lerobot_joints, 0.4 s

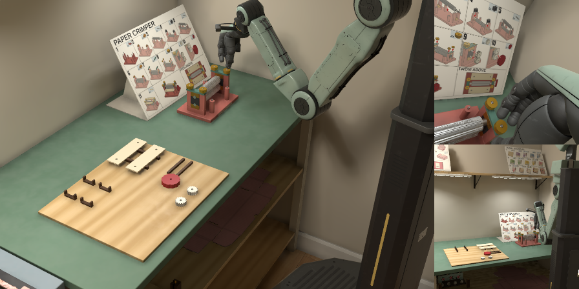R joints 1 21 114 -16 -99 25, 656 -42 170, 5 5 -100, 85 -53 2, 28, tips 20 32 149, 31 79 150, 9 80 149, -13 48 79. Torso joints 637. Base. Camera -651 1392 1099, 57 -61 -55, -72 -69 3
{"j1.pos": 0.5, "j2.pos": 20.6, "j3.pos": 113.9, "j4.pos": -16.3, "j5.pos": -98.8, "j6.pos": 25.2, "grip.pos": 24, "thumb_x.pos": 19.5, "thumb_y.pos": 32.4, "thumb_z.pos": 148.6, "index_x.pos": 30.9, "index_y.pos": 79.2, "index_z.pos": 150.2, "middle_x.pos": 8.6, "middle_y.pos": 79.9, "middle_z.pos": 149.5, "ring_x.pos": -13.4, "ring_y.pos": 48.3, "ring_z.pos": 79.3, "t1.pos": 636.7, "forward.pos": 0.0, "left.pos": 0.0, "turn_left.pos": 0.0}

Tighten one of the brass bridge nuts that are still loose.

{"j1.pos": 3.2, "j2.pos": 27.5, "j3.pos": 97.7, "j4.pos": -10.4, "j5.pos": -89.2, "j6.pos": 14.5, "grip.pos": 25, "thumb_x.pos": 19.3, "thumb_y.pos": 32.1, "thumb_z.pos": 148.6, "index_x.pos": 30.9, "index_y.pos": 79.6, "index_z.pos": 150.2, "middle_x.pos": 8.6, "middle_y.pos": 79.9, "middle_z.pos": 149.5, "ring_x.pos": -13.4, "ring_y.pos": 48.4, "ring_z.pos": 78.9, "t1.pos": 636.7, "forward.pos": 0.0, "left.pos": 0.0, "turn_left.pos": 0.0}
